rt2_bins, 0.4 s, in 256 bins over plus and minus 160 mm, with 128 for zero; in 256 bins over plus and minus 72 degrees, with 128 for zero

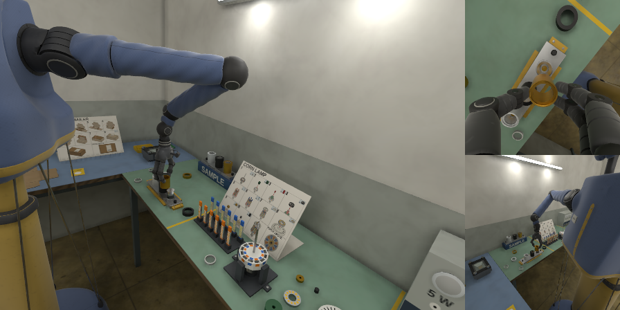R 319 -517 140, 0 -1 -100, -91 42 0, 43, tips 0 -34 176, 15 33 178, -15 31 178. Base. Camera -833 -720 730, 93 -12 -36, -9 -99 10

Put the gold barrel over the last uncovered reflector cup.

0 126 123 128 128 128 128 207 128 128 128 128 128 128 128 128 128 128 128 128
